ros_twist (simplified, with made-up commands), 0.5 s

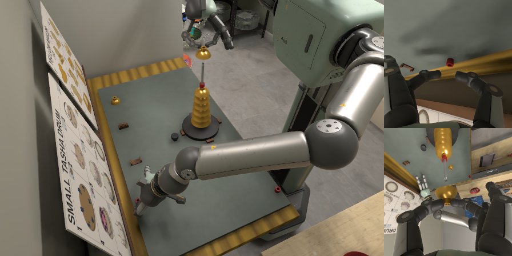R 450 -37 1255, 8 53 -85, -98 19 3, 10, tips 0 -16 129, 23 79 144, 0 12 131, -23 79 144. L 748 213 936, 38 -38 -84, 60 80 -8, 25, tips 0 22 129, 23 -100 131, 0 -20 131, -23 -96 135. Base. Camera 731 629 1680, -23 -63 -74, -94 34 0

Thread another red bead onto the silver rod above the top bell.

right_twist: {linear: {x: -0.001, y: -0.006, z: -0.085}, angular: {x: 0.06, y: 0.02, z: 0.00}}
right_gripper: {position: 0.000}
right_thumb: {thumb_x: 0.000, thumb_y: 0.000, thumb_z: 0.000}
right_index: {index_x: 0.000, index_y: 0.000, index_z: 0.000}
right_middle: {middle_x: 0.000, middle_y: -0.002, middle_z: -0.002}
right_ring: {ring_x: 0.000, ring_y: 0.000, ring_z: 0.000}
left_twist: {linear: {x: 0.025, y: -0.018, z: -0.053}, angular: {x: 0.00, y: 0.00, z: 0.00}}
left_gripper: {position: 0.025}
left_thumb: {thumb_x: 0.000, thumb_y: 0.000, thumb_z: 0.000}
left_index: {index_x: 0.000, index_y: 0.000, index_z: 0.000}
left_middle: {middle_x: 0.000, middle_y: 0.000, middle_z: 0.000}
left_ring: {ring_x: 0.000, ring_y: 0.000, ring_z: 0.000}
cmd_vel: {linear: {x: 0.000, y: 0.000}, angular: {z: 0.000}}
